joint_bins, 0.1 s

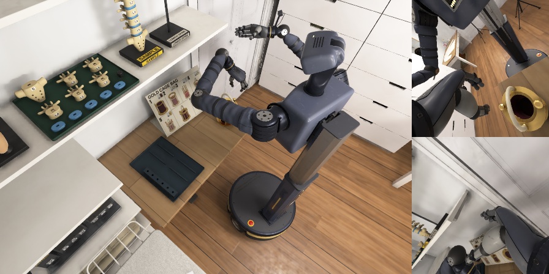R joints 48 43 -25 102 -89 43 -111, 601 -123 1340, 1 100 -4, 100 -1 -9, 96, tips 15 -12 123, 21 106 124, 4 106 125, -13 107 122, -28 104 102. L joints 79 20 -77 81 116 -91 -96, 469 0 1111, 8 -17 -98, 91 42 0, 45, tips 15 -17 124, 24 -77 126, 6 -77 125, -10 -40 66, -21 -39 60. Torso joints 827. Base. Camera -257 742 2058, 47 -33 -82, -57 -82 0

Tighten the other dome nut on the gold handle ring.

done
